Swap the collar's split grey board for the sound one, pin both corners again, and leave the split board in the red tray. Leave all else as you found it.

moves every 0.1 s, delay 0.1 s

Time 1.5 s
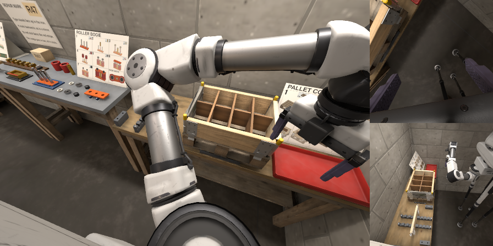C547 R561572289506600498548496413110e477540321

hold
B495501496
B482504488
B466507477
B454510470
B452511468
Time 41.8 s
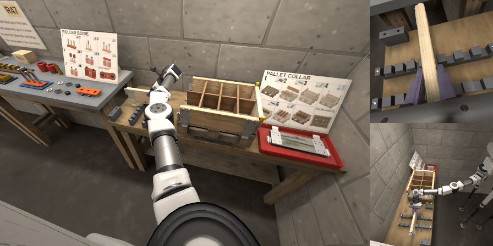C547 R442628430430569518525500597020e476582329

R503443499500503501500
R507446497501507501500
R512457496501512501500
R516471494500516501500
R519485493499519501500
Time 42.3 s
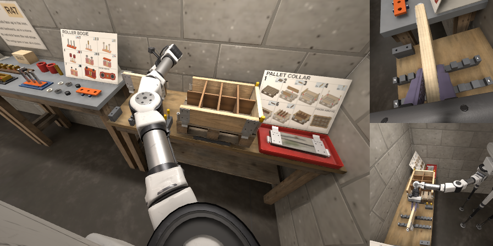C547 R444604429431568525533499594020e467569326

R520493493500520500500
R521497493500520500500
R522498493500520500500e472505482
R522499492500521500500e473505481
R521500492500521500500
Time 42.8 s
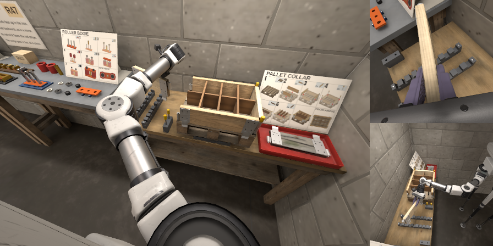C547 R454600426443568546563500578020e450568316

R521500492500520501500
R522499493500520500500
R522499492500520500500
R522499491500520500500
R522499491501520500500
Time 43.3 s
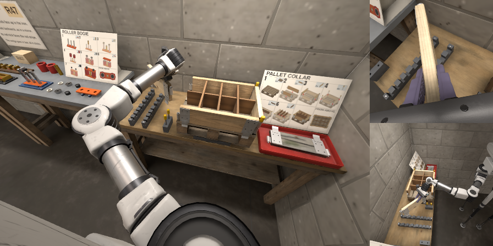C547 R464600422463569563586500551020e439569308

R522499492501520500500
R522499491501519500500
R522499491500519501500
R522499490500520501500
R522498490500520500500
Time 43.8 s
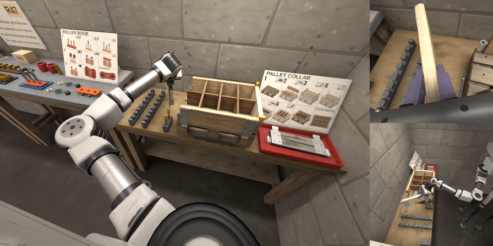C547 R476600418486568572598500519020e433572301

R523499490501520500500
R523501490501520500500
R524509490501518500500
R524520490500515500500
R521528491500510500500
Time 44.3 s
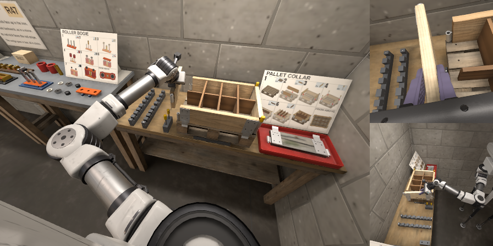C547 R487601413511568572599500484020e429575297

R516527494
R508519497
R504508499
hold
hold
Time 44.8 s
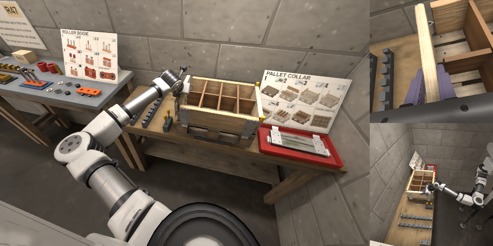C547 R494612411518569571597500476020e429582297

hold
hold
hold
R499497499
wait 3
R503502499501501499500
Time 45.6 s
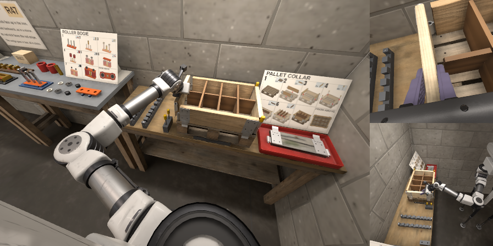C547 R494612410518569571597500476020e429582297

R505505499502501499500
R506508498
R505507498
R504506499
R502505499
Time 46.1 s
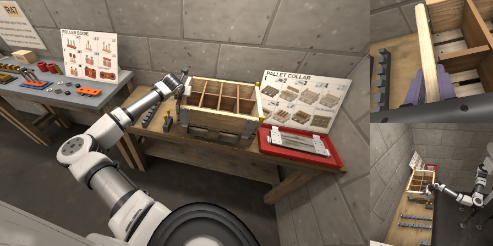C547 R496615410519568571597500475020e429584296

hold
R500501499
hold
hold
R500499500
R500499500500500500518
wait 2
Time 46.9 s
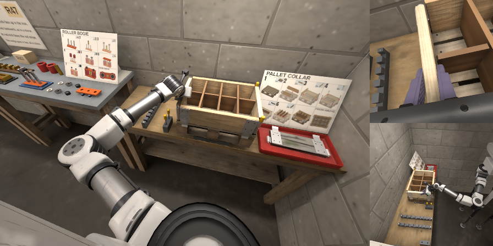C547 R496616410519567572597500475020e429585297

hold
R500498499
R499491495
R496482489
R487474480501500500500
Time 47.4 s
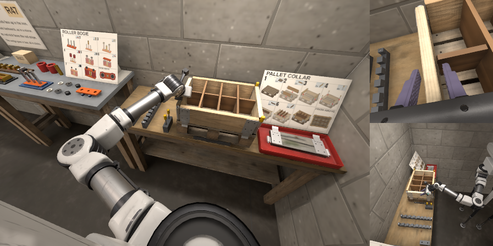C547 R496615409519567572597500475038e429584296

R477471472503500500503
R465476466504500499500e473494454
R458484464505501498500
R455496465505501498500
R459508468505501498500
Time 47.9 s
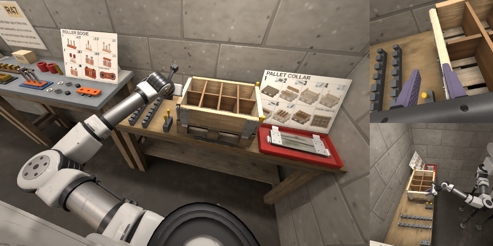C547 R483603396520563575597500475038e419581279

R472528478504500499500
R486544489
R496545497
R499533499
R499516500
